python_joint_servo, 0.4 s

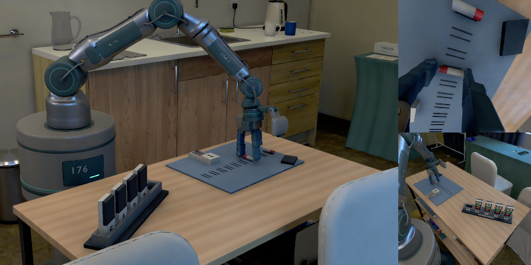R joints -56 51 85 -10 38 140, 423 531 28, 15 4 -99, 96 22 16, 56. Torso joints 124. Base. Camera 1773 -577 697, -80 51 -32, 53 84 2
arm.servo_j([-0.974, 0.884, 1.488, -0.173, 0.658, 2.449])
arm.gripper.move(0.056)
torso.move(0.124)
base.move(0.000, 0.000, 0.000)

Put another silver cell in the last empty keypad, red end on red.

arm.servo_j([-0.973, 0.887, 1.486, -0.172, 0.659, 2.448])
arm.gripper.move(0.043)
